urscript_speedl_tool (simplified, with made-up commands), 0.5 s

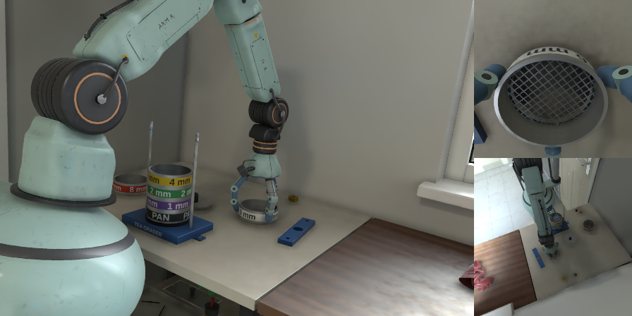R 92 389 1102, 1 100 1, -42 0 91, 92, tips 0 -56 147, 45 26 147, -46 27 147. Base. Camera 1168, 2 23 97, 100 -10 0

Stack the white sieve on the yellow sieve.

speedl(in_tool([-0.001, 0.000, -0.055, 0.00, 0.00, 0.00]), a=5)
rq_move(117)
set_thumb([0.000, 0.000, 0.000])
set_index([0.000, 0.000, 0.000])
set_middle([0.000, 0.000, 0.000])
set_base([0.000, 0.000, 0.000])
